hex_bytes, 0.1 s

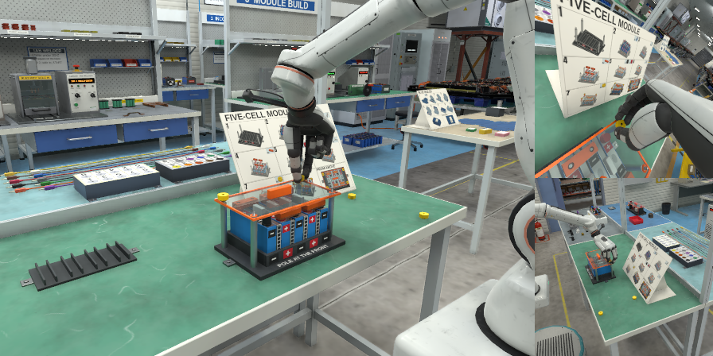R 86 290 978, 0 100 1, 35 -1 94, 12, tips 21 48 175, 34 81 178, 9 82 176, -14 61 79, -31 60 72. Base. Camera 438, 0 30 95, 100 -1 0

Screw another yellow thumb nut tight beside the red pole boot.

7F48087FB8128049CEFFF800800800800800800800800800800800800800800800800800800
